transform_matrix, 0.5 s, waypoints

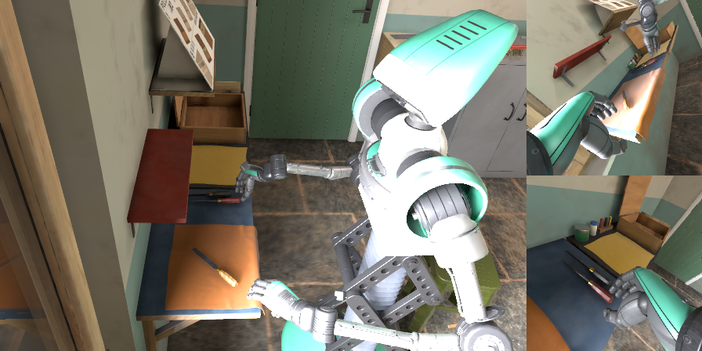R 421 -260 62, 30 9 -95, 31 -95 1, 30, tips 15 25 125, 21 70 126, 4 69 125, -13 69 121, -28 72 109. L 361 191 74, 31 -36 -88, -57 67 -47, 54, tips 14 -12 124, 21 -81 125, 4 -82 125, -13 -82 122, -27 -85 109. Base. Camera 488 904 1063, -9 -78 -62, -100 6 7
right matrix: 0.901 0.310 0.305 0.421 0.297 -0.951 0.090 -0.260 0.317 0.010 -0.948 0.062; gripper: 0.030; thumb: 0.015 0.025 0.125; index: 0.021 0.070 0.126; middle: 0.004 0.069 0.125; ring: -0.013 0.069 0.121; little: -0.028 0.072 0.109
left matrix: -0.757 -0.574 0.311 0.361 -0.653 0.667 -0.358 0.191 -0.003 -0.474 -0.880 0.074; gripper: 0.054; thumb: 0.014 -0.012 0.124; index: 0.021 -0.081 0.125; middle: 0.004 -0.082 0.125; ring: -0.013 -0.082 0.122; little: -0.027 -0.085 0.109
base: 0.000 0.000 0.000

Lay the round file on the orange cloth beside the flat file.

right matrix: 0.970 0.126 0.207 0.456 0.123 -0.992 0.028 -0.272 0.209 -0.001 -0.978 0.051; thumb: 0.015 0.024 0.125; index: 0.021 0.069 0.126; little: -0.028 0.071 0.109
left matrix: -0.757 -0.574 0.311 0.361 -0.653 0.668 -0.358 0.191 -0.003 -0.474 -0.880 0.074; gripper: 0.055; thumb: 0.015 -0.012 0.124; index: 0.021 -0.082 0.125
